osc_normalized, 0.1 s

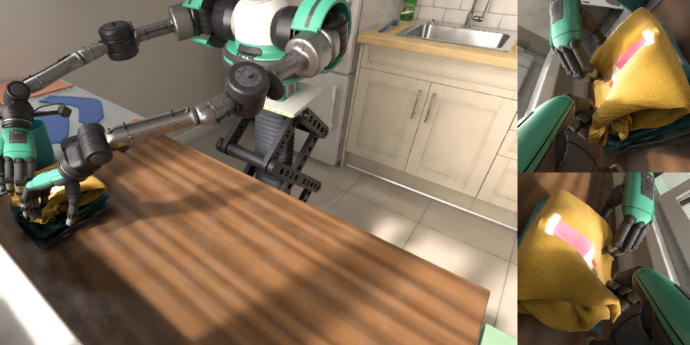R 725 -195 68, 33 -1 -94, 32 94 10, 54, tips 15 14 124, 21 84 125, 4 81 126, -13 80 122, -27 83 109. L 726 -30 65, 33 1 -95, -32 94 -10, 53, tips 15 -14 124, 21 -84 124, 4 -80 125, -13 -81 121, -28 -83 110. Base. Camera 873 654 563, -64 -51 -58, -63 78 0

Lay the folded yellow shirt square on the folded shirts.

[-0.001, -0.006, 0.012, 0.000, 0.000, 0.000, -0.08, 0.000, 0.000, 0.000, 0.005, -0.006, 0.006, 0.000, 0.000, 0.000, 0.000, 0.000, 0.000, 0.000, 0.000, 0.000, 0.001, 0.001, 0.010, 0.000, 0.000, 0.000, -0.08, 0.000, 0.000, 0.000, 0.001, 0.011, 0.004, 0.000, 0.000, 0.000, 0.000, 0.000, 0.000, 0.000, 0.000, 0.000, 0.000, 0.000, 0.000]
